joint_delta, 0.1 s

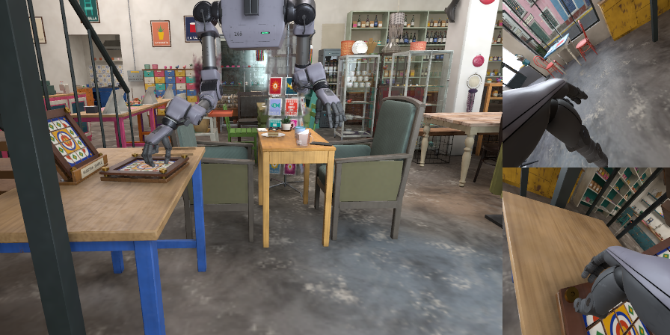R joints 7 -5 74 -35 -56 56, 501 -296 859, 0 0 -100, 73 -68 0, 39, tips 15 20 124, 23 74 125, 5 74 125, -11 40 66, -27 38 59. L joints -33 -1 133 -19 -67 32, 280 321 983, 0 0 -100, -86 -50 0, 96, tips 15 12 123, 26 -105 124, 5 -106 125, -16 -106 122, -40 -102 103. Torso joints 619. Base. Camera 1601 232 1162, -95 -15 -27, -16 99 -1

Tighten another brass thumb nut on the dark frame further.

R492574526619524400501t500500500i500500500r500500500l500500500 L500498500499500499500i500500500m500500500
